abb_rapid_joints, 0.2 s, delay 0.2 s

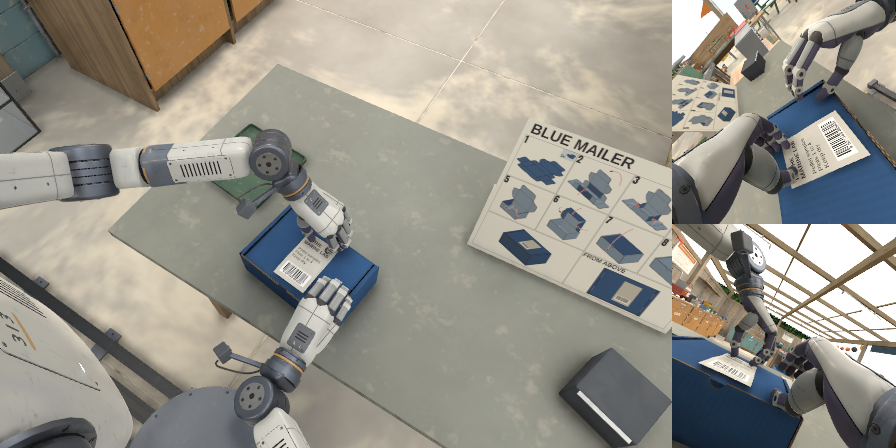R joints 16 40 -82 106 103 65 -61, 439 -83 885, 76 24 -60, 62 2 79, 30, tips 15 26 124, 21 71 125, 3 71 125, -13 72 122, -27 73 110. L joints 38 20 -53 83 64 -64 -40, 520 -1 875, 1 -1 -100, -16 99 -1, 31, tips 15 -24 124, 20 -66 125, 2 -72 125, -12 -72 121, -27 -74 109. Torso joints 806. Base. Camera 227 -311 1656, 38 35 -86, 67 -74 -1
T_ROB_R: MoveAbsJ [15.9,40.0,-81.8,106.5,103.3,65.3,-60.7], vmax, fine, tool0;
T_ROB_R: g_MoveTo 30.2;
T_ROB_R: Set_thumb [15.4,25.9,123.6];
T_ROB_R: Set_index [21.4,71.4,125.1];
T_ROB_R: Set_middle [3.5,70.9,125.2];
T_ROB_R: Set_ring [-12.9,71.7,121.8];
T_ROB_R: Set_little [-27.4,73.3,109.5];
T_ROB_L: MoveAbsJ [38.3,19.6,-52.7,83.4,63.7,-64.5,-40.3], vmax, fine, tool0;
T_ROB_L: g_MoveTo 30.7;
T_ROB_L: Set_thumb [15.3,-23.5,123.6];
T_ROB_L: Set_index [20.3,-66.2,124.6];
T_ROB_L: Set_middle [2.3,-72.3,125.0];
T_ROB_L: Set_ring [-12.3,-71.7,121.4];
T_ROB_L: Set_little [-27.1,-73.7,108.7];
Set_torso [806.1];
Set_base [0.0,0.0,0.0];

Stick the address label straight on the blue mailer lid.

T_ROB_R: MoveAbsJ [16.0,39.6,-81.9,105.4,103.0,65.2,-60.1], vmax, fine, tool0;
T_ROB_R: g_MoveTo 46.3;
T_ROB_R: Set_thumb [14.7,10.4,125.5];
T_ROB_R: Set_index [21.4,71.5,125.1];
T_ROB_R: Set_middle [3.5,70.9,125.1];
T_ROB_R: Set_ring [-12.8,71.8,121.7];
T_ROB_R: Set_little [-27.3,73.4,109.5];
T_ROB_L: MoveAbsJ [35.0,21.8,-53.5,89.5,62.2,-64.4,-37.8], vmax, fine, tool0;
T_ROB_L: g_MoveTo 34.6;
T_ROB_L: Set_thumb [15.4,-22.2,123.9];
T_ROB_L: Set_index [21.2,-70.6,124.7];
T_ROB_L: Set_middle [4.7,-71.2,125.1];
T_ROB_L: Set_little [-27.1,-73.5,108.7];
